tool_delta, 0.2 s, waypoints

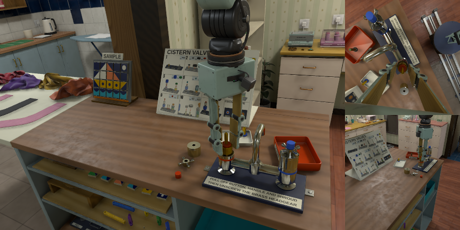R 112 424 622, 0 100 0, -90 0 -44, 44. Camera 1399, -5 46 89, 99 10 0

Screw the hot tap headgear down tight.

R500500500500500458500
